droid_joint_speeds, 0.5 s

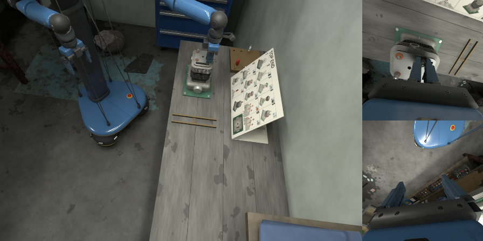R joints 3 -40 143 0 -98 -3, 218 -222 192, 10 0 -99, 0 100 0, 94. L joints 0 45 48 0 -94 -145, 683 213 211, 0 0 -100, 57 -82 0, 13. Torso joints 835. Base. Camera 1029 -616 1046, -25 45 -86, 80 59 8

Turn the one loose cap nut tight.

[0.00, 0.00, 0.00, 0.00, 0.00, 0.00, 0.00, 0.01, 0.00, 0.01, 0.01, -0.01, -0.69, 0.75, 0.000, 0.000, 0.000, 0.000]
